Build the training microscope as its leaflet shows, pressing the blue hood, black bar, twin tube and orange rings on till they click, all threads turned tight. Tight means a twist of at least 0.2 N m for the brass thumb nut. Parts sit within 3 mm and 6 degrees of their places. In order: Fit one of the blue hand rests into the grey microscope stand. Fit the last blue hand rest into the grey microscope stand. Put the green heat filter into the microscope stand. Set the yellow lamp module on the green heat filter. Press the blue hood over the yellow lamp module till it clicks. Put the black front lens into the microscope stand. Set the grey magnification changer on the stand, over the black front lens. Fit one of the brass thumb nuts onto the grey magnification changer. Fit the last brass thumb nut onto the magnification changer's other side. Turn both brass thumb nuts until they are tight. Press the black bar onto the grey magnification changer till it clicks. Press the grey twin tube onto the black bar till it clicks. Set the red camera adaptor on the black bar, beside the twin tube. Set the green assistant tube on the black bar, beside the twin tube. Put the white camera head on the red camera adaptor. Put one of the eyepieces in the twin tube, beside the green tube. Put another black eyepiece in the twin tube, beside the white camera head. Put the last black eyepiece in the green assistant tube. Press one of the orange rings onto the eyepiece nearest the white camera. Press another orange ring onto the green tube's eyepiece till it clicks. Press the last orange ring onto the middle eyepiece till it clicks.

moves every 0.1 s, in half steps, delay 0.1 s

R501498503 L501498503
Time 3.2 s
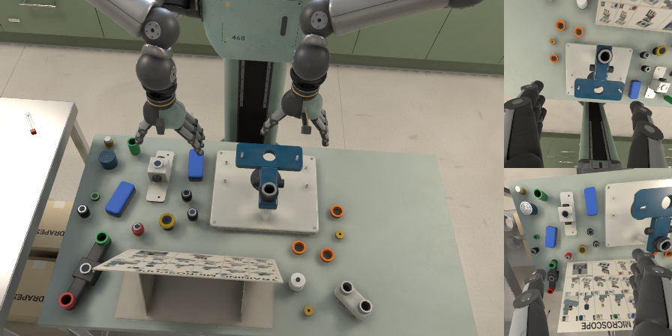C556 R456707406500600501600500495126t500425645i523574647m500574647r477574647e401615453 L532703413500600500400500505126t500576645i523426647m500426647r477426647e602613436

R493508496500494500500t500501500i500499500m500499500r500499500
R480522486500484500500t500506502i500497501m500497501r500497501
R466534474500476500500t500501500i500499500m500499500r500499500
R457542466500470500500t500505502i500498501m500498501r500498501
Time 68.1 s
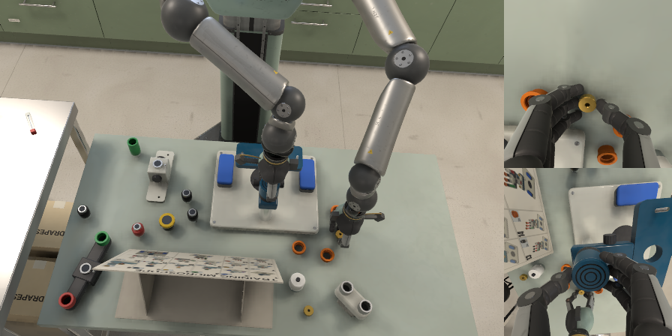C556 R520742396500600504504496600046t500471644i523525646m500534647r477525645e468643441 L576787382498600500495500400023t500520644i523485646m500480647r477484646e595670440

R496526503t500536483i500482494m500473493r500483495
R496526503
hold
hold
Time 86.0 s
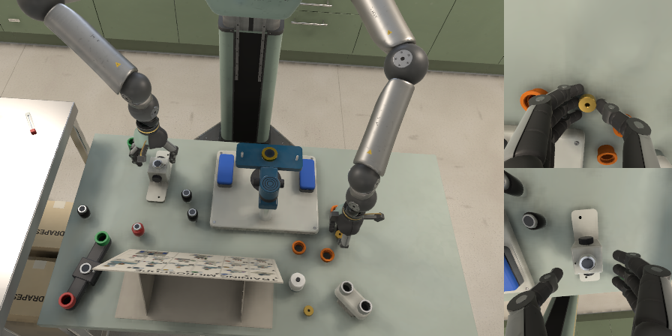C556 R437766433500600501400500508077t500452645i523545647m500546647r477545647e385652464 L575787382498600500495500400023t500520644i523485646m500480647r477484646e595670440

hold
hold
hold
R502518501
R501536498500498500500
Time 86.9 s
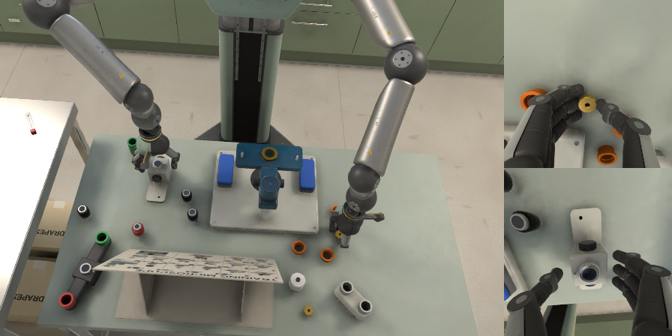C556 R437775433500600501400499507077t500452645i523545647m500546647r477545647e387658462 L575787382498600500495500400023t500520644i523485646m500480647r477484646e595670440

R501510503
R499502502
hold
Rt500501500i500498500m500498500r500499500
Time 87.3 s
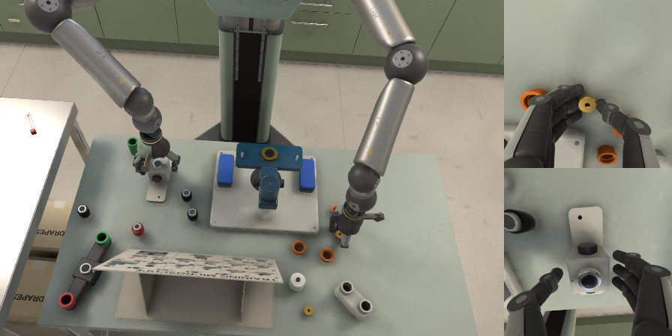C556 R437777433500600501400500507077t500452645i523545647m500546647r477545647e387659462 L575787382498600500495500400023t500520644i523485646m500480647r477484646e595670440

Rt500505500i500495500m500495500r500495500
Rt500508500i500492500m500492500r500492500
Rt500511500i500490500m500490500r500489500
Rt500511500i500489500m500489500r500489500
Rt500511500i500495500m500494500r500495500
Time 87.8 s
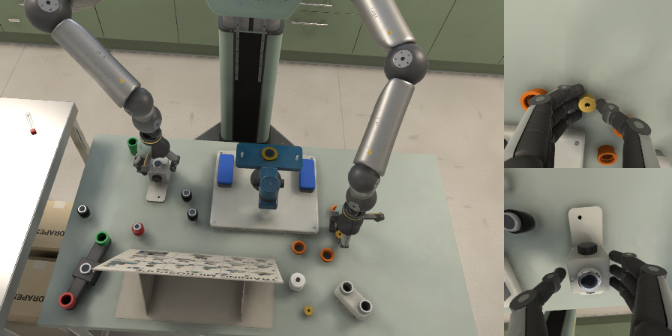C556 R437777433500600501400500507060t500460645i523537647m500537647r477537647e387659462 L575787382498600500495500400023t500520644i523485646m500480647r477484646e595670440

Rt500502499i500499499m500499499r500499499
Rt500517496i500492498m500492498r500492498
Rt500531489i500483496m500483496r500483496
Rt500538485i500478495m500479495r500478495
hold
Rt500538485i500476495m500476495r500476495
hold
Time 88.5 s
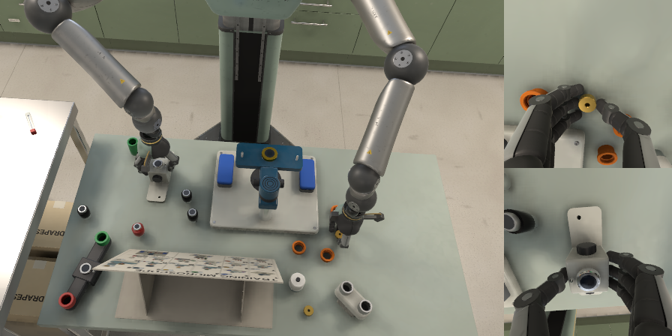C556 R437777433500600501400500507051t500465644i523534646m500534646r477534647e387659462 L575787382498600500495500400023t500520644i523485646m500480647r477484646e595670440

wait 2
R502470501500506500500
R504444502500514500500
R508422502498522499500
R513408504498530499500e490456511
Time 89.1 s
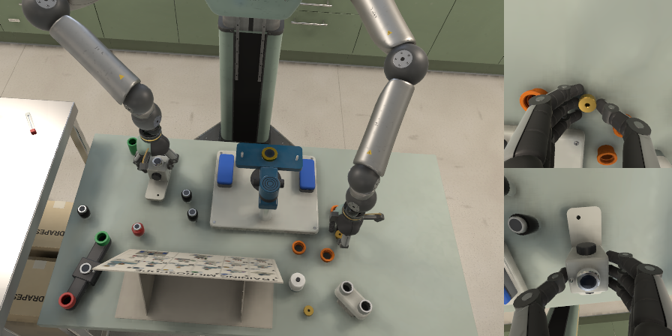C556 R438770433500600501401499514051t500465644i523534647m500534646r477534647e385654464 L575787382498600500495500400023t500520644i523485646m500480647r477484646e595670440

R523404502500534500500e500454500 Le492504498
R532412502500536500500e510460494
R542418500501536498500e517464488
R551422500501534498500e528464480
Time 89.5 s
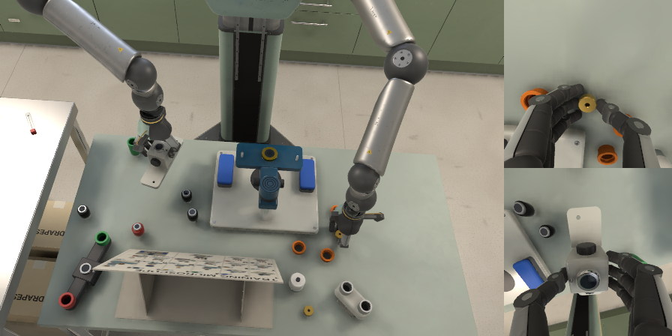C556 R443751433500600500408500539051t500465644i523534647m500534647r477534647e386645464 L575787382498600500495500400023t500520644i523485646m500480647r477484646e596670440

R560426500500534500500e538460472
R566434501500536500500e552448467
R571442501500534500500e557452465
R578446500500534500500e566452465
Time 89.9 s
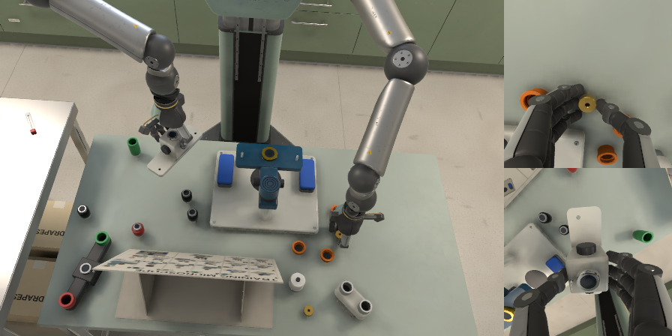C556 R456737432500600500422500562051t500465644i523534647m500534647r477534647e395635457 L575787382498600500495500400023t500520644i523485646m500480647r477484646e595670440

R580454501500536500500e572454466
R581460502500536500500e571466468
R584464501501534498500e572478471
R587470500499536497500e578468476
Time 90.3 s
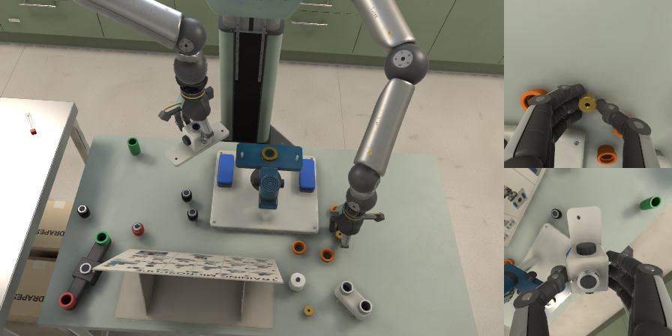C556 R474728432500600500441500581051t500465644i523534647m500534647r477534647e411627450 L576787382498600500495500400023t500520644i523485646m500480647r477484646e595670440

R584474501498536499500e581472479
R584478501500534500500e579488479
R584484501501534498500e577502480
R585488499499534497500e576506481
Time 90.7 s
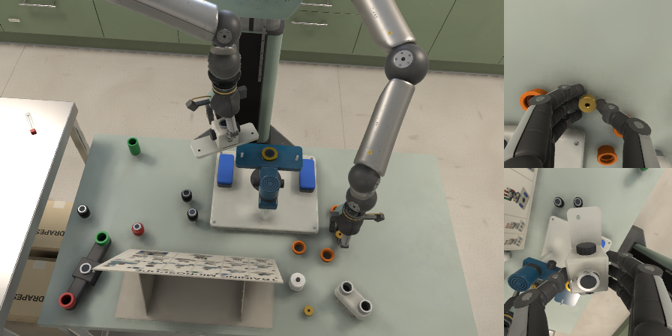C556 R493724431500600500465500594051t500465644i523534647m500534647r477534647e429623445 L576787382498600500495500400023t500520644i523485646m500480647r477484646e595670440

R586492502498534499500e579512483
R584496501498534499500e581512488
R580504501499532497500e579498498
R571510501499530497500e577498502
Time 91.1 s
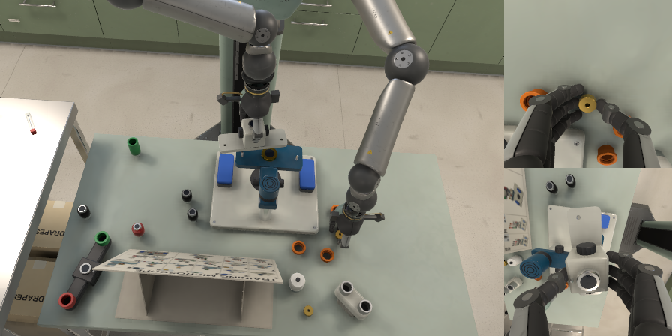C556 R513724430500600500491500600051t500465644i523534647m500534647r477534647e447625443 L576787382498600500495500400023t500520644i523485646m500480647r477484646e595670440

R542518500500520500500e547512499
R517526502500508500500e521522494
R499520502498502499500e509516495
R496506503e501506498
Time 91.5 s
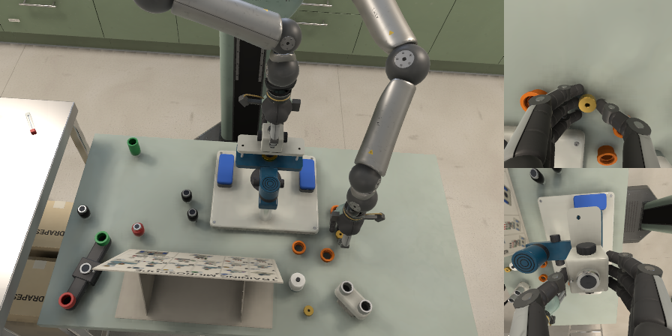C556 R521729430500600500503500600051t500465644i523534647m500534647r477534647e454628442 L576787382498600500495500400023t500520644i523485646m500480647r477484646e595670440

Re498502499
hold
hold
hold
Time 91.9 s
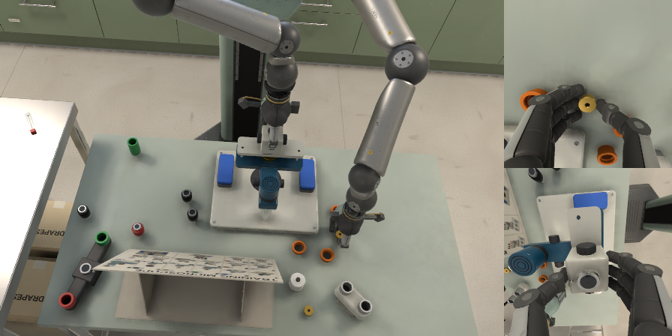C556 R521730430500600499503501600051t500465644i523534647m500534647r477534647e454628442 L576787382498600500495500400023t500520644i523485646m500480647r477484646e595670440

hold
hold
R496494503
R496494505
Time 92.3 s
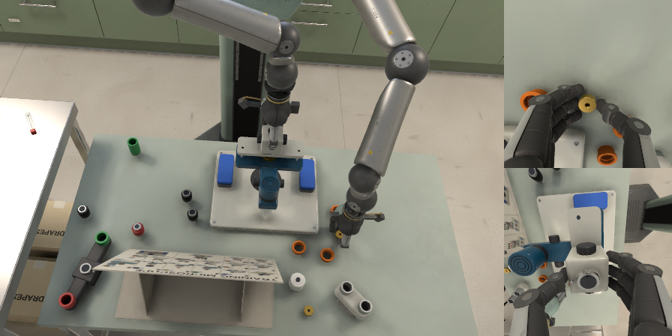C556 R521730430500600499503501600051t500465644i523534647m500534647r477534647e454628442 L576787382498600500495500400023t500520644i523485646m500480647r477484646e595670440

hold
hold
hold
R498498499504502497500
